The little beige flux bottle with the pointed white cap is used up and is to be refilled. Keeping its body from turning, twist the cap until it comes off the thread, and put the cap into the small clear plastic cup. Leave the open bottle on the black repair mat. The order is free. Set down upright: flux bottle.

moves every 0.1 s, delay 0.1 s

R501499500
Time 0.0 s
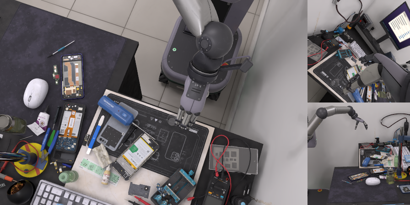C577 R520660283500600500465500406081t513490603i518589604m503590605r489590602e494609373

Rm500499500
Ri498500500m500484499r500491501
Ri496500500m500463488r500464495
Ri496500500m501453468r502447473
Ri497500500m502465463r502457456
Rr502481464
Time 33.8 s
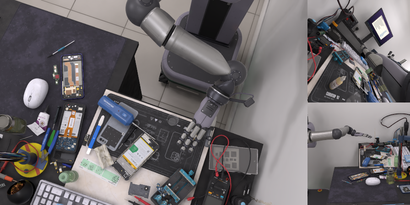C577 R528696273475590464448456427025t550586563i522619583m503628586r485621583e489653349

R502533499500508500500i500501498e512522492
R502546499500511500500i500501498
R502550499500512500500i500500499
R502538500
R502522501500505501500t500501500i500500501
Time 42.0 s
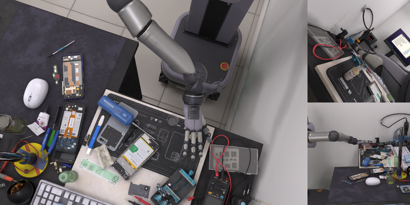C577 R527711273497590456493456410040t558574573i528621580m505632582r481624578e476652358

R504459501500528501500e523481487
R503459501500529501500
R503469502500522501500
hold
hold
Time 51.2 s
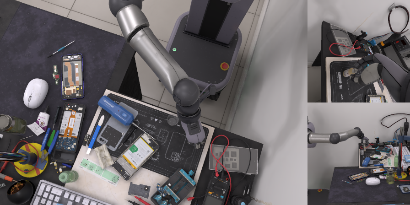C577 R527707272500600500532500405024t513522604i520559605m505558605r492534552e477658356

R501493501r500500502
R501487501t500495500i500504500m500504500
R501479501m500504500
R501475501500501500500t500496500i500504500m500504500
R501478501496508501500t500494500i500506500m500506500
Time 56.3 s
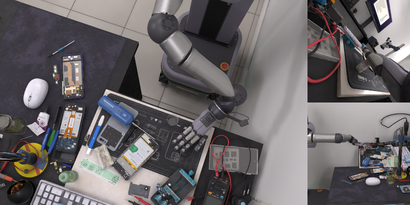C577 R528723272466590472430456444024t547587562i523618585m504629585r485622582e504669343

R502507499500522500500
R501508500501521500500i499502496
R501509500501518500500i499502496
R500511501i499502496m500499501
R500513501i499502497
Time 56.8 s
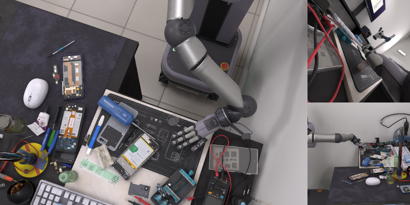C577 R529723272460590482418456464025t547587562i523620582m503629585r485622582e516673341

R500515501i499501497
R500517501501501499500i498498500
R500518501m502499502
R500519501i497499498
R500519500i497502496m503497504
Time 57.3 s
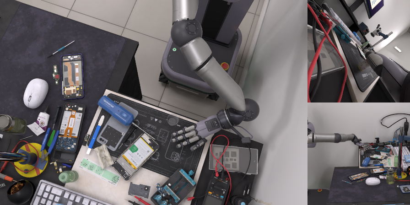C577 R529724272458589484416455469026t547587562i524620581m502631583r485622582e520674341

Ri498504494m503497504
Ri497500500
Rm503496505
Ri497498504
Ri498498504m503495506
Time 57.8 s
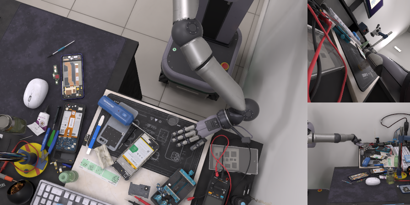C577 R529724272458589483416455470027t547587562i522622577m503632582r485622582e520674341

Rm503494507
R500521500i498498503m503493507
R499523500i498498503m502493507
R500525500m502494506
R500527500502497499500i498498503
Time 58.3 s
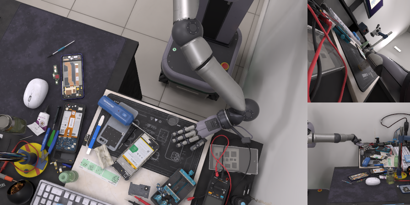C577 R529724272458589483416455470025t547587562i523621580m504627586r485622582e520674341

R499527500502485499500
R499503496501500500500i497498503m502496505
Ri497499502m502496505
Ri497499502
Ri498498502
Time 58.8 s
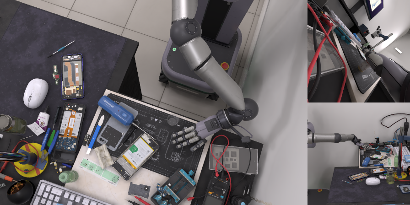C577 R528724271457589483417454468024t547587562i522620581m504626588r485622582e519674341

R500505501
Ri499499501m502499502
R501506502501500499500i499500501m502499501
R502508502502500498500
R502511502i499500500m501500500
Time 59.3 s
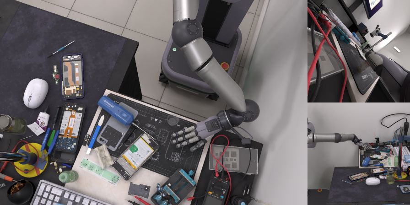C577 R528723271457589483416454470023t547587562i521620583m505626589r485622582e520674341

R501514502
R501517501m500502497
R501519501i499501499m500501498
R501521500
R501523500502499499500i499501498
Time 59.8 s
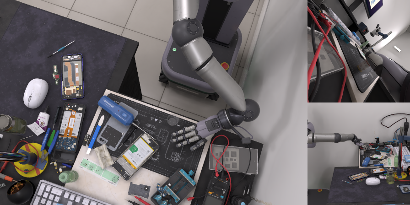C577 R529724272458589483416455470024t547587562i523620582m503628587r485622582e520674341

R501524500m502500499
R501526500m502500499
Ri498500499m502499499
R500503497501500500500i497501498m503499499
Ri497501498m503496502
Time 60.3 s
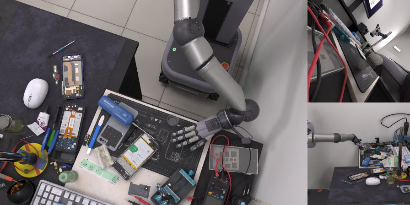C577 R528724272458589483416454470025t547587562i524620582m503629585r485622582e521674341

Ri496501498m503498499
Rm502498500
Ri497501497m502501497
R500504500i498501497m502504495
Ri498501496m501501499
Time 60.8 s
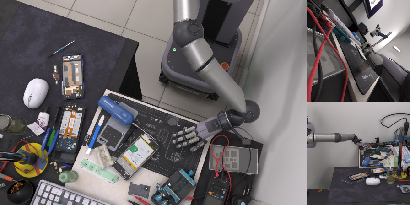C577 R529724271457589484416454470024t547587562i522620582m504627585r485622582e521674341

R501505501501499499500i499502495
R501507503502499498500i499502495
R501509503i500501497m501499502
R501512502
R501514501i500499501
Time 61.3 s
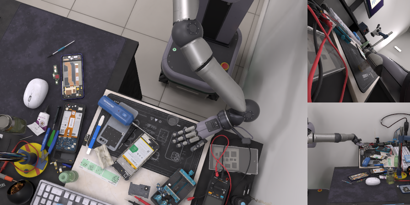C577 R529724272458590484416455470026t547587562i522623576m505629583r485622582e520673341

R500516500i500499502m500498503
R500518500i499499503
R500519500m500498504
R500520500i499498503m501497504
Ri499498504m501497505
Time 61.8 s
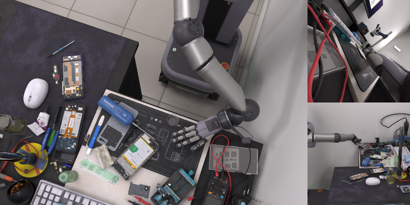C577 R529724272458589483416455470027t547587562i523623577m503631583r485622582e521674341

Ri499498504m501496506
Ri498497504m502497505
Rm502494506
Ri497497503
R501521500502498499500m502493507
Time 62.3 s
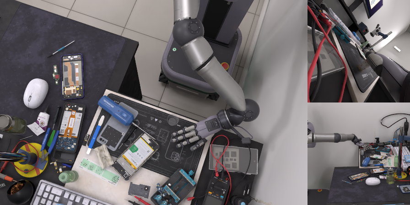C577 R529724272458589483416455470026t547587562i524621581m503631584r485622582e521674341

R501522500502486499500m503496503
R501523501502471499500
R500524502502457499500m503499501
R499525503503447499500m503499500e428487515
R498525504504442500500m503499500
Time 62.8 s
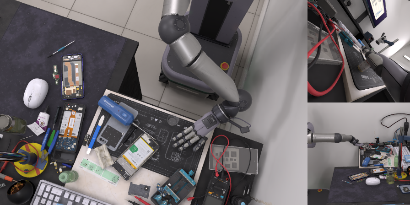C577 R528724272462589474424454453024t547587562i522620581m503627588r485622582e511671342

R498525505505439500500i498499502m503499499
R498525505505438501500i498499502m504499498
R499525505505437501500
R499525506505447501500i497497504m504499498
R499524506504464500500m504500498
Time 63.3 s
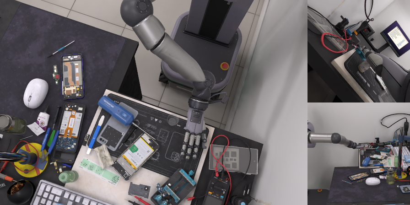C577 R528724271493588453486453413025t547587562i523622580m504627586r485622582e485661351

R500523505504481500500i497497504m503502497
Ri496498503m503499502
Ri495499502
R501522502i495497503m504496506
Ri495499500m504496506
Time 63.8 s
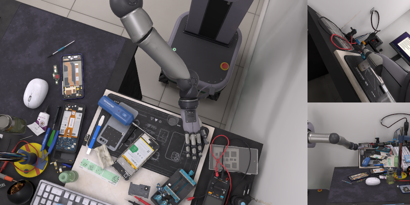C577 R528724272503589454506453412025t547587562i524619583m503630582r485622582e478658356

R501521502i494501499
R501518501i494502497m504497505
R501515501i494502497
R501511501503499500500i494501497m505496505e498506501
R501508502i495502496e497504502
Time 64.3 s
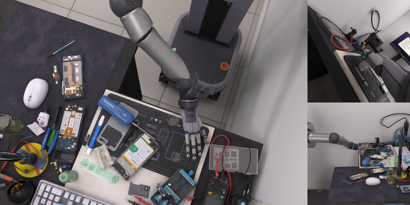C577 R528724272503589454506454411024t547587562i522618585m503630584r485622582e478658356

R501506502i495502496m505496505e499501501
R501505501i495502495m505496505e500502500
R501505501e500502500
Ri496501496m504498503
Ri498500498m502498502
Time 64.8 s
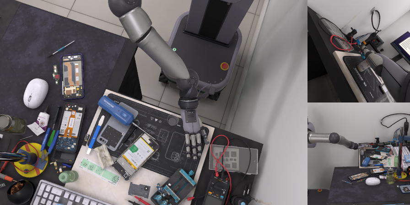C577 R528724272503590456507455411024t547587562i519620581m506627588r485622582e477657357

hold
Ri499500500m500497503
Rm500499501
Ri503500502m497501498
Rt503498502i503500502m498502497r499500500
Rt507494505i503502500m499503496r498501499
Rt506492508i503502499m501504496r497502498
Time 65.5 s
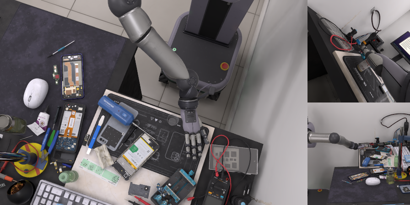C577 R528724272503590456507455411026t549586563i522621580m504628586r485622582e477657357

Rt507491507i503501499m501503497r496502497
Rt505494504i503499500m501502498
Rt503497501i503499501m501501499
Ri504499501
Rt502498501i504500499
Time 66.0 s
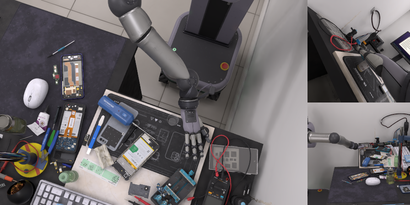C577 R528723272503590456507455411038t556577571i527623579m504632582r481623580e477657357

R501504501t501497502
R501500501
R501495501
R500489501i499501498
R500480501
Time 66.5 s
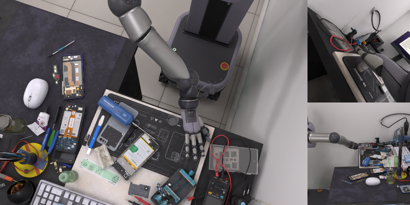C577 R528723272504590456507456410040t557574572i530621580m505632582r481623580e477656357

R500471501i499502496
R501467501500504500500i499502497
R502467500500511500500
R503466500500520500500i500502498
R504463500500527500500e521478490
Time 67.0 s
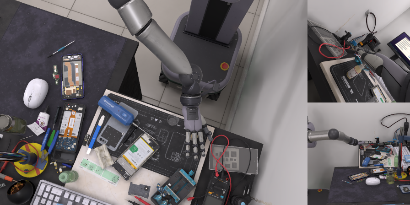C577 R528714272502590456504456410040t557574572i529621581m505632582r481623580e477649358

R504460501500532501500
R504458501500535501500
R503464502500530501500
R502476502500521501500
hold
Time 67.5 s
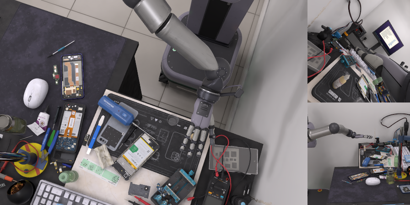C577 R528698272484590459466456417041t557574572i529623578m505632582r481623580e487640353

R501495501500504500500
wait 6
R501500501
hold
hold
R501500500
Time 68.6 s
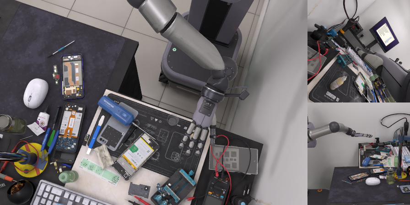C577 R529696273481590460461456419041t557574572i529623578m505632582r481623580e490639352

Rt499504497i498499501
Rt495508494i496499502m499499501r501500500
Rt495510492i494498502r503500501
Rt492509494m499498502r504500500
Ri497499501m499498503
Rt494504498r502499501
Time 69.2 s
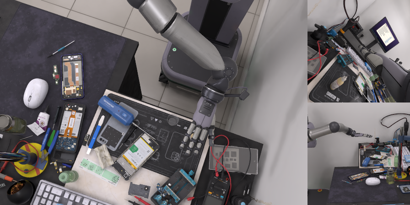C577 R529696273481590460461456419030t553583565i523620581m504631583r483623581e490639352

hold
Rm500500499
R501509500500506500500
R502525499500516500500
R503541498501526500500m500501498
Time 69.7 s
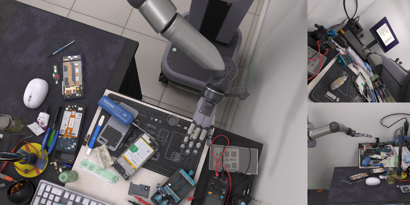C577 R529697273481590460460456419025t547587563i522621581m504628587r485622582e490639352

R504550497500532500500
R505544499500529501500
R504529500500520501500
Rm500502497
hold
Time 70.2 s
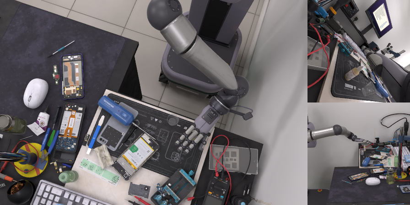C577 R529712272469590470436456437024t547587563i522621581m504627588r485622582e504651343

hold
hold
hold
R499509500
R498518500e499513499
R498524500e499517499
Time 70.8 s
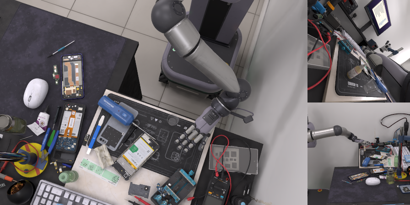C577 R529714272467590471433456439024t547587563i522621581m504626589r485622582e506652343

R498523500
R499519500499503500500
R500516500499508500500
R501512500500513500500
R502509499500517500500
